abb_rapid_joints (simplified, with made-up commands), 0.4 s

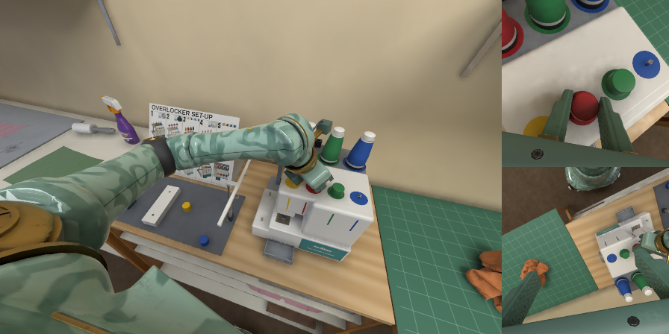R joints 154 29 -96 90 -94 143 -168, 323 -129 644, 0 0 -100, 0 100 0, 110. L joints 66 31 -64 118 79 -100 -107, 491 54 277, 48 -32 -82, -55 -84 1, 30. Torso joints 366. Base. Head 30 45. Camera 127 41 646, 62 35 -70, 50 -87 0
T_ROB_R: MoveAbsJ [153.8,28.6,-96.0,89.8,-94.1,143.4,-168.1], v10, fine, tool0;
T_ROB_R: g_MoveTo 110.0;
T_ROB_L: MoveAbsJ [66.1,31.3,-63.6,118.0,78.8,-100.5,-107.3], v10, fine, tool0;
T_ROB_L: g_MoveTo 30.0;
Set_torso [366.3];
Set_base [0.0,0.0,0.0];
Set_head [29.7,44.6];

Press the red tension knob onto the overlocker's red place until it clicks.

T_ROB_R: MoveAbsJ [153.7,28.5,-96.2,89.5,-94.2,143.4,-168.4], v10, fine, tool0;
T_ROB_L: MoveAbsJ [64.4,31.3,-64.0,117.3,76.4,-98.7,-108.6], v30, fine, tool0;
T_ROB_L: g_MoveTo 0.0;
Set_base [0.0,-0.1,0.0];
